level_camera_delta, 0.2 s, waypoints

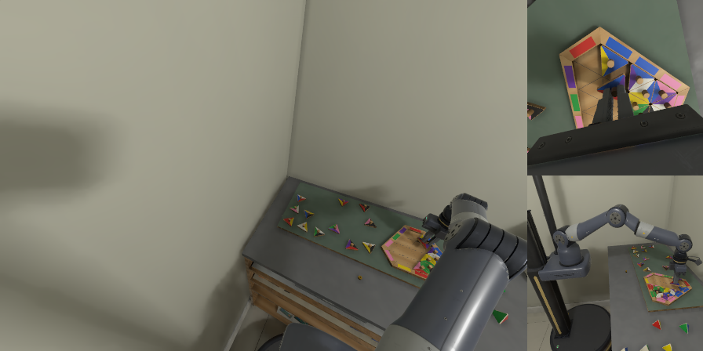R 683 698 387, -1 100 -1, 77 0 -63, 10. Base. Camera 768, 0 66 75, 100 0 0

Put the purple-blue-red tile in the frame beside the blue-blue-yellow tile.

R510509497500503500490 B500500500
